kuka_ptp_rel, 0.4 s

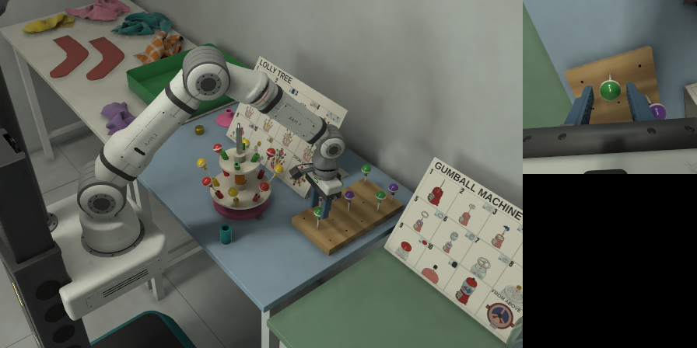R joints 28 37 95 -2 50 -15, 550 -271 106, -6 0 -100, 21 98 -1, 43. Torso joints 469. Base. Camera -301 -1086 1191, 48 60 -64, 78 -62 0

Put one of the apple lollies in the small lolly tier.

PTP_REL {A1 -0.03, A2 1.10, A3 0.47, A4 -0.17, A5 -1.95, A6 0.18}
GRIP(21.2)
